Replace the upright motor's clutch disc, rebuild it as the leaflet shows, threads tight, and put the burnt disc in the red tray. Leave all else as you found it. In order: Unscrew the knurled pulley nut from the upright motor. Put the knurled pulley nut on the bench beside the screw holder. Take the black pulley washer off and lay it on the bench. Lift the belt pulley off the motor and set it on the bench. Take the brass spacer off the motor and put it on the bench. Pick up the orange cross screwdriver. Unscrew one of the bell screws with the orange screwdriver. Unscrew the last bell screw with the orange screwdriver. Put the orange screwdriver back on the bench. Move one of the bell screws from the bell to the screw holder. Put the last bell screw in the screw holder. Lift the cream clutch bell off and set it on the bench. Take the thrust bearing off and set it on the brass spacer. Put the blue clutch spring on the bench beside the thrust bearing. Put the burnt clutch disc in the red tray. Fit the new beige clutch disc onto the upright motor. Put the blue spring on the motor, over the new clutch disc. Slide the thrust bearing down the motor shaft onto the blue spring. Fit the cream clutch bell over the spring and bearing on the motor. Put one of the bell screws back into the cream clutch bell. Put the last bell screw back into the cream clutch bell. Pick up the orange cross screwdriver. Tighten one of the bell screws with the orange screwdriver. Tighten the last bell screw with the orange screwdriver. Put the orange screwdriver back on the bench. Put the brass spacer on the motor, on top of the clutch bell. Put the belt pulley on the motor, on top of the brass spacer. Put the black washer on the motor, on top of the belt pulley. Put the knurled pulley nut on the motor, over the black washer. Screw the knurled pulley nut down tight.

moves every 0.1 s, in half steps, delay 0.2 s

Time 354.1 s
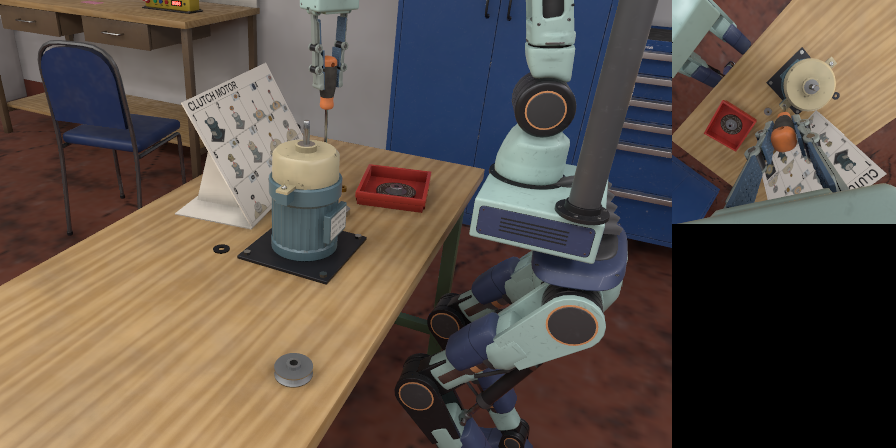C527 R496565530501600499418500442031e581482521

R497508499500614500500
R498508501500616500500
R498508501500616500500
R498508501500616500500
R498508501500616500500
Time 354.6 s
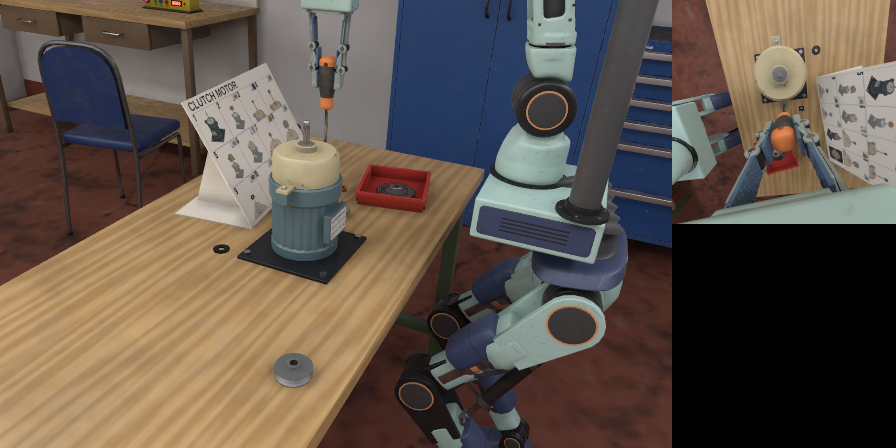C527 R496565530500600499408500539030e582482521

R498508501500618500500
R499508503500618500500
R499508503500618500500
R501508502500616500500
R500508500502616499500
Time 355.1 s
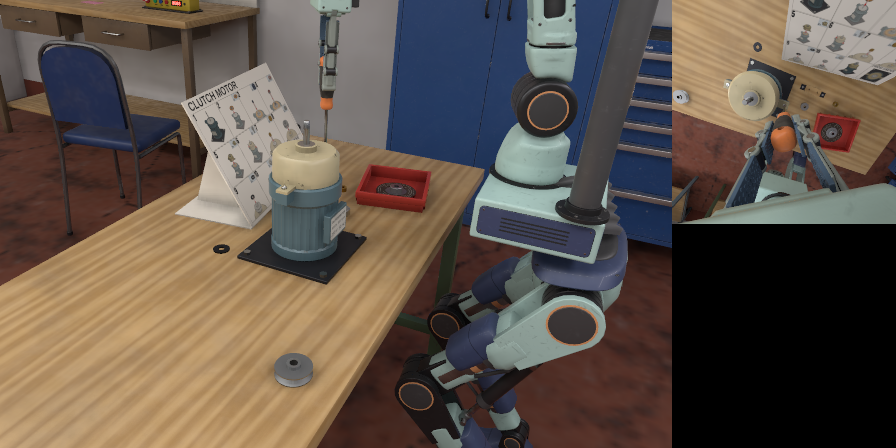C527 R495565531499600500490500600030e582482521

R501508502502616499500
R501508502500616500500
R501508502500618500500e496500491
R501508502500618500500
R500508500501618497500
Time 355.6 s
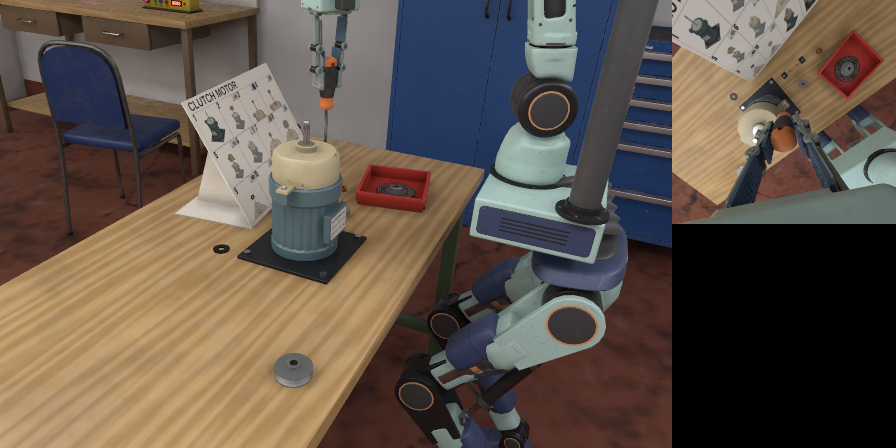C527 R496565531499600501583501556030e582482520

R501508502500618500500
R502508499500616500500
R502508499500614500500
R500508500499606498500
R500508500499568498500
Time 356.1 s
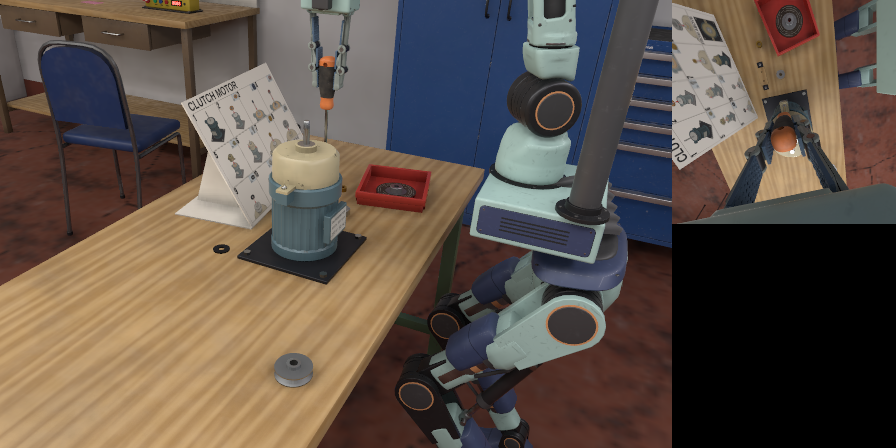C527 R496565531500600501589501454030e582482519

R500508500500526500500
hold
hold
R500496500
R499488498500494500500
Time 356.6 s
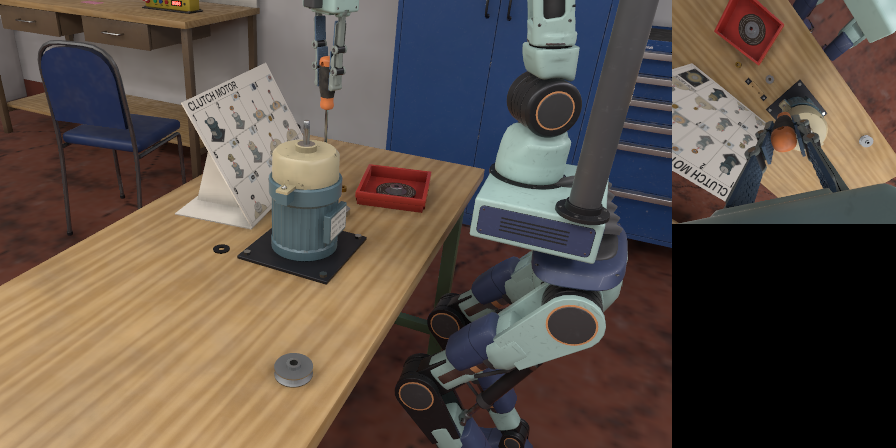C527 R496565531500600501563500423030e581482519

R500486500500454500500
R500494500500412500500
R498500501500392500500
R498500501500388500500
R498498501500386500500
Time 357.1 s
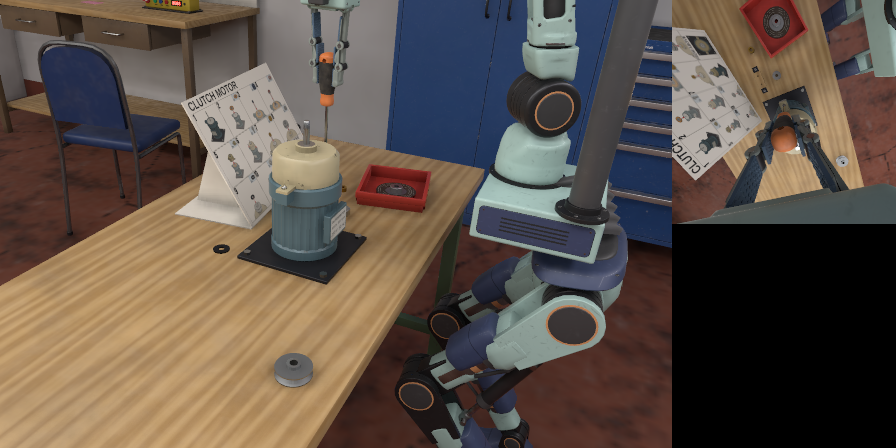C527 R496563531500600501590500457030e582482519

R500498500500384500500
R500500500500386500500
R499500498500386500500
R499500498500386500500
R499500498500386500500
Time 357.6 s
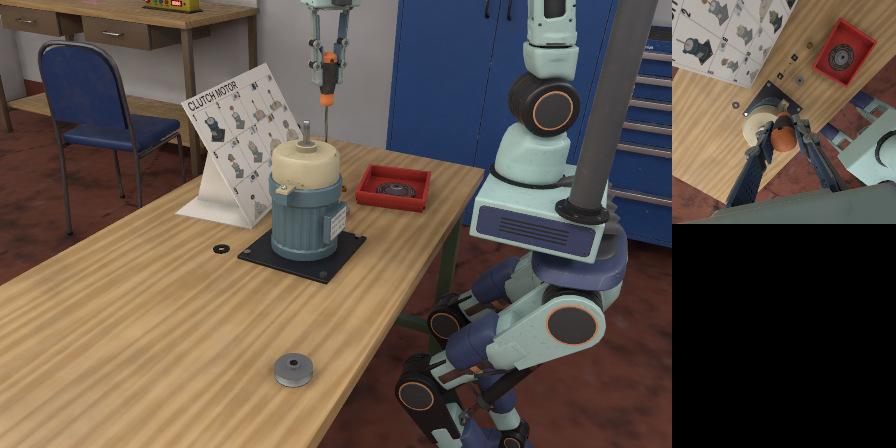C527 R495563531499600501580500559030e582482520

R499500498500386500500
R500500500500386500500
R500500500500388500500
R500500500500386500500
R502500499500386500500
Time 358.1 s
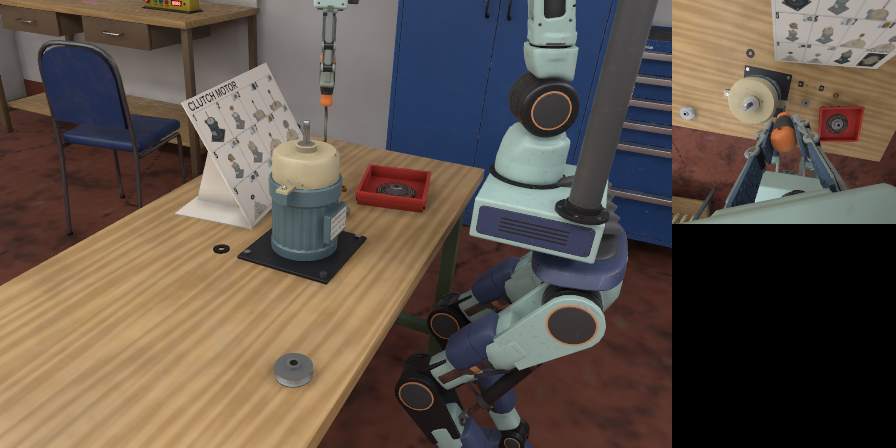C527 R495563531499600500486500599030e582482520

R502500499500388500500
R502498499500386500500
R500498500500386500500
R500500500500386500500
R502500499500386500500
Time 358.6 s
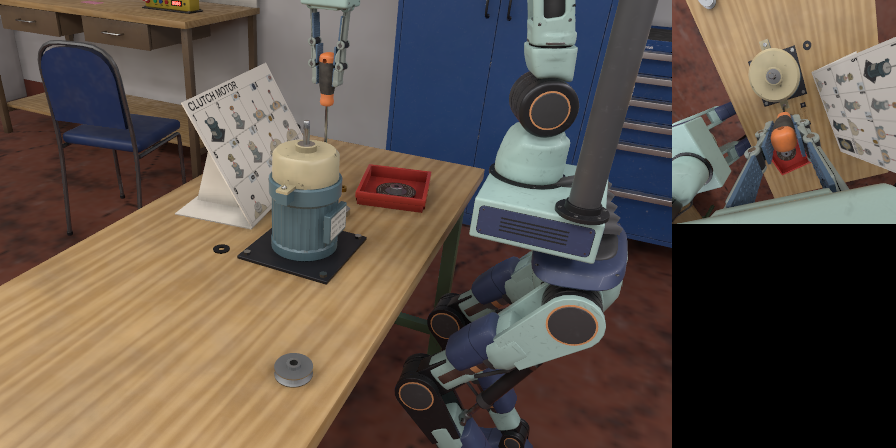C527 R496563530500600499406500535030e582482520

R502500499500386500500
R501502502500394500500
R500512500500436500500
R500518500500484500500
R500514500500542500500
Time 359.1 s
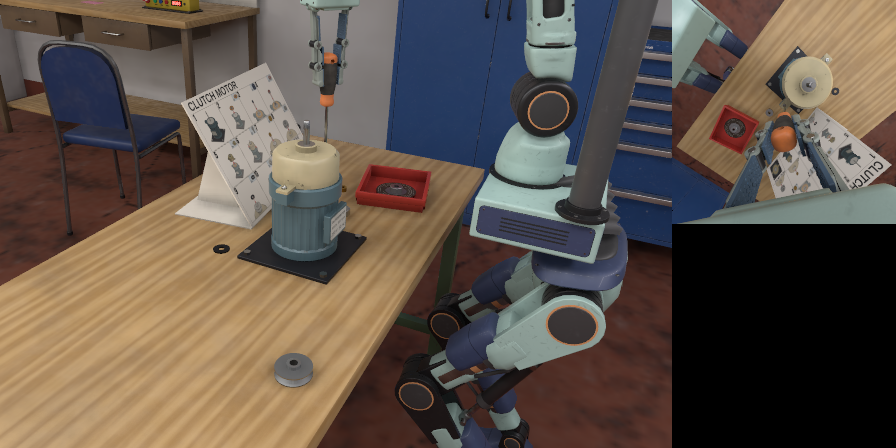C527 R496564530501600499420500440030e581482521

R500508500500588500500
R498508501500612500500
R498508501500616500500
R498508501500618500500
R498508501500616500500
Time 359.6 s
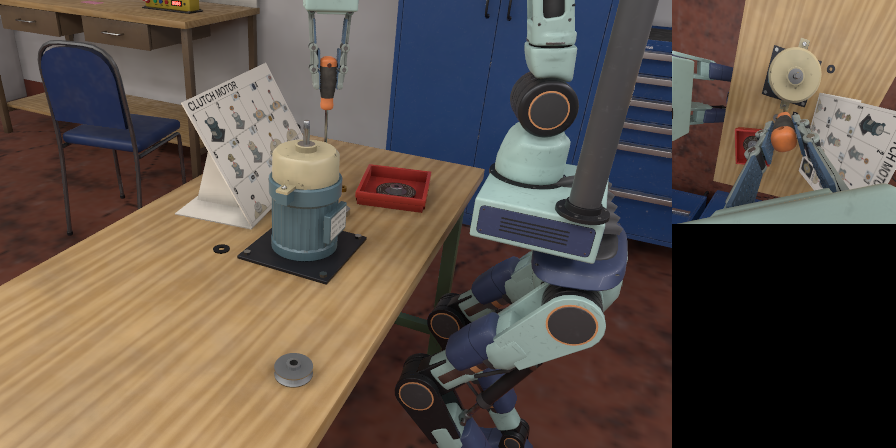C527 R496565530500600499400500497030e581482521

R498508501500616500500
R498508501502616499500
R498508501502616499500
R499508503500616500500
R499508503500618500500
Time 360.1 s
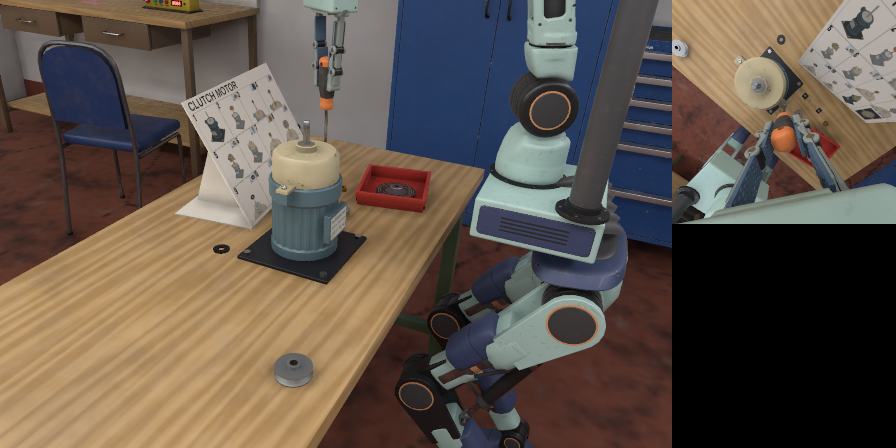C527 R495565530499600500449500586030e582482520

R501508502500618500500
R501508502500616500500
R501508502500618500500
R500508500501618497500
R500508500501616497500
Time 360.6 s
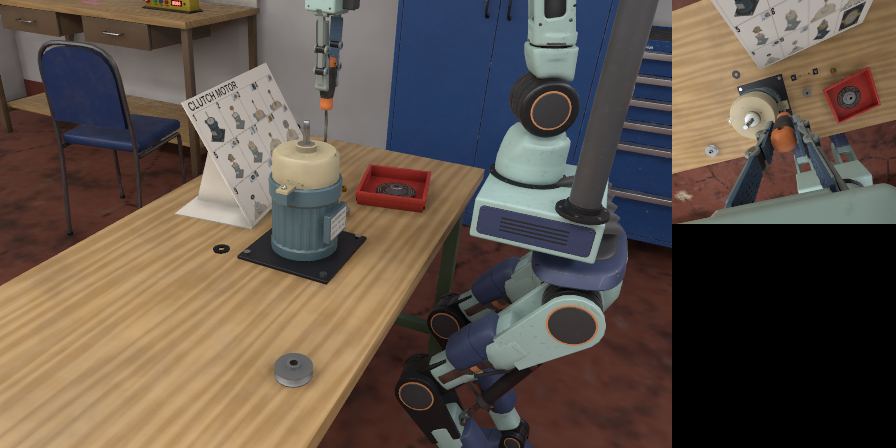C527 R495565531498600500552501585030e582482520

R501508502500616500500
R503508501500616500500
R502508499500618500500
R502508499500616500500
R500508500500616500500
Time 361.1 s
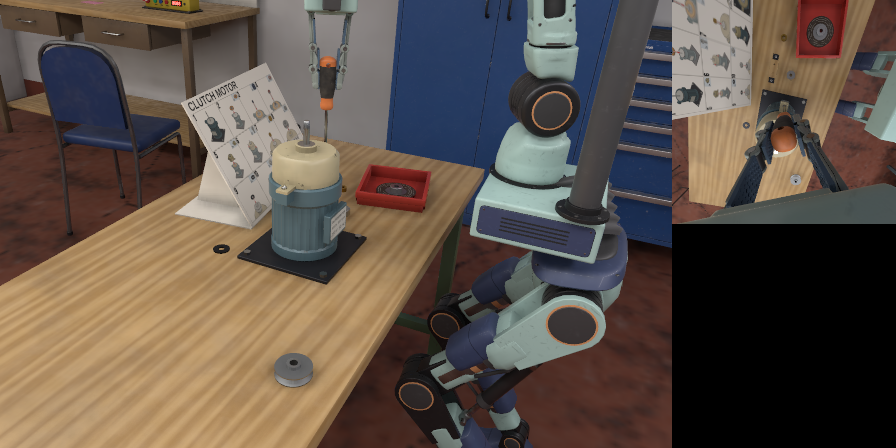C527 R496565531499600501600501495030e582482520

R500508500499608498500
R500508500500568500500
R500508500500526500500
hold
hold
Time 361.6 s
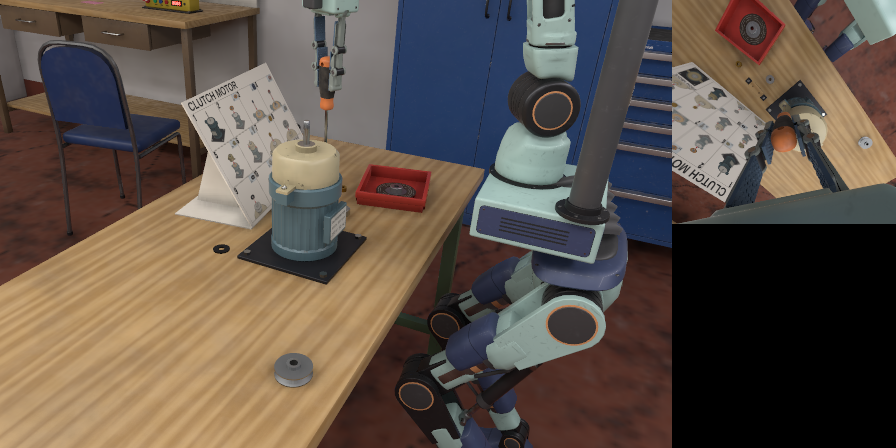C527 R496565531500600501564500423030e581482520

R500496500
R500488500500494500500
R500486500500454500500
R499494498500412500500
R499498498500392500500
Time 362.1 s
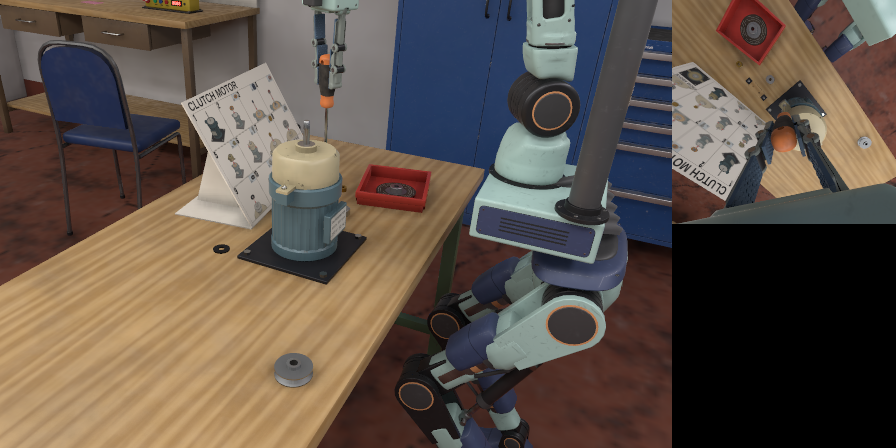C527 R496564531501600501568500427030e581482520

R498500501500388500500
R498500501500386500500
R498500501500384500500
R500500500500384500500
R500500500500386500500
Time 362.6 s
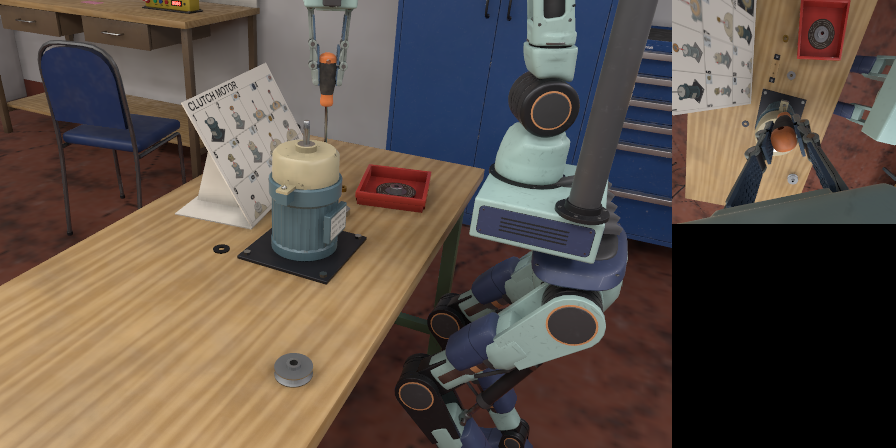C527 R495564531500600501598500520030e582482520

R499500498500386500500
R499498498500386500500
R499498498500386500500
R500500500500388500500
R500500500500388500500
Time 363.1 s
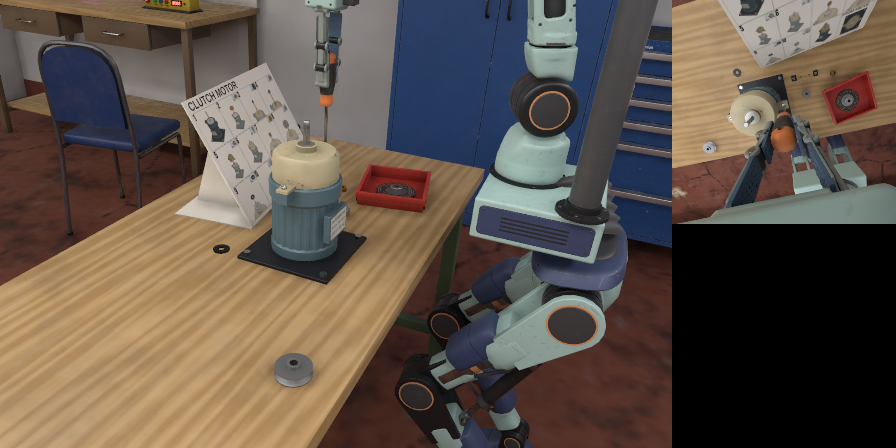C527 R495563531498600500528500596030e583482520

R502500499500386500500
R501500497500386500500
R501500497500386500500
R500500500500386500500
R501500502500384500500
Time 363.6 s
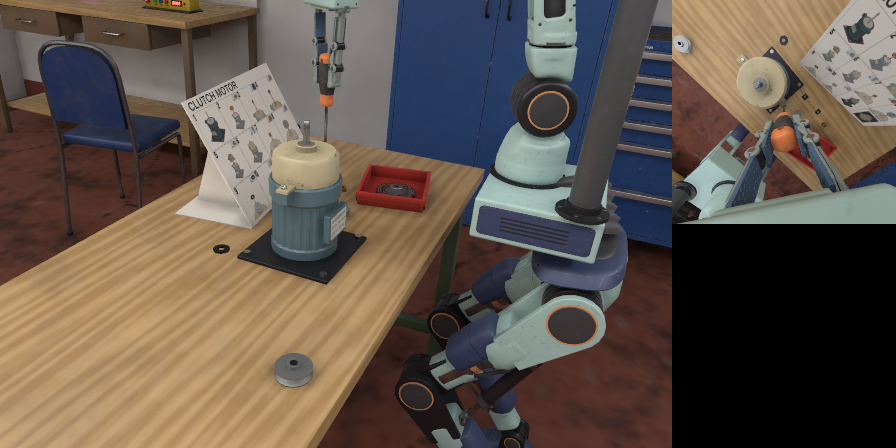C527 R495564530499600499430500571030e583482520

R500500500500386500500
R502500499500388500500
R503500501500386500500
R503500501500394500500
R500510500500432500500
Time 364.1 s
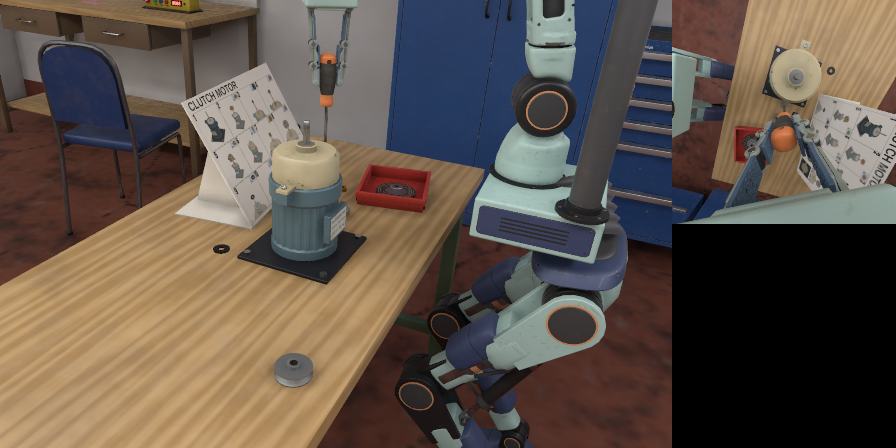C527 R496564530500600499404500473030e582482521

R500520500501482502500e498502492
R500516500501544502500
R499508498500590500500
R497508499499610498500
R498508501500616500500
